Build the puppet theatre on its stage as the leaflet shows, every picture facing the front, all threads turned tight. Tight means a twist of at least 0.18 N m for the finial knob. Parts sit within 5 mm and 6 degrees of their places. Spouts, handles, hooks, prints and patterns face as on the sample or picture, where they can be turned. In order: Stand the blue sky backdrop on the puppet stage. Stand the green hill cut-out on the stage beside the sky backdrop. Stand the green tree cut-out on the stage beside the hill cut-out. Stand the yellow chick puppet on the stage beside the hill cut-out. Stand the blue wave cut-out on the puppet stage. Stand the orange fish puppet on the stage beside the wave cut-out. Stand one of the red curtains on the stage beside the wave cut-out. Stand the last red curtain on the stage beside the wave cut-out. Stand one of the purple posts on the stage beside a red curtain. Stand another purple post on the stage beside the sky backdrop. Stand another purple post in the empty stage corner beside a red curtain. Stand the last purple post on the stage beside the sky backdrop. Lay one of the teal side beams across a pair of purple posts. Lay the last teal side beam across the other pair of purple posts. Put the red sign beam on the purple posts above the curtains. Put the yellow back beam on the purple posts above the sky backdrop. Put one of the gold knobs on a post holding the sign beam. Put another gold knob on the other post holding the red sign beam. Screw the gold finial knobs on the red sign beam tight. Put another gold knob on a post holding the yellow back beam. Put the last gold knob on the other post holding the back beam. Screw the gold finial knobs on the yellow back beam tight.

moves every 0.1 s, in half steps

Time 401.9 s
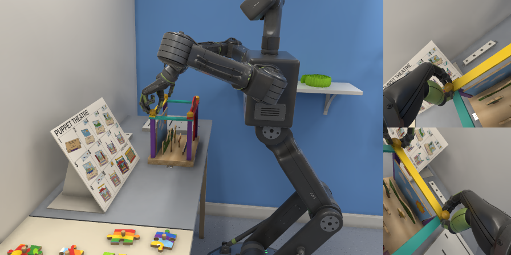C519 R469596648500600500404500473019t514530624i523563625m506564625r490542556l478542551e552545704 L462596580500600500598500479018t516469624i524437625m506435625r490458557l478459551e488527502

R501498499500582500500 L501500496500582500500t499488496i499507498e514518430
R500498497501584501500t502513496m500492497r500501499 L501500496501582499500t499489496i499506498r499499499
R500498497500580500500m500493497 L500500497501578499500
R501498499500576500500t502512496 L500500497501574499500t500488496
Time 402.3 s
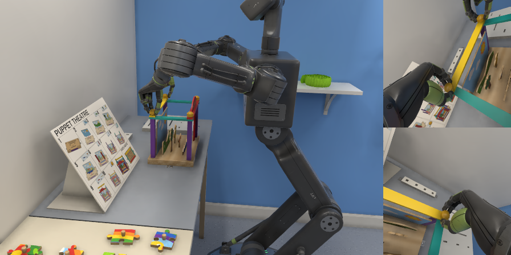C519 R469595648499600500406499533019t514530624i523563625m506564625r490543556l478542551e543542701 L462596580501600500568500427019t515470624i524437625m506435625r490457556l478459551e491532489

R501498499501574499500t502512497i500495499 L500498497500572500500t501486496i499507498m500506498
R501498499501572499500 L500498497501570501500t501485496i499508498m500507498
R501498499500572500500t502513496i499495498e436478457 L499498499501570501500e488560495
R503498497500576500500 L500498500500576500500e481586507
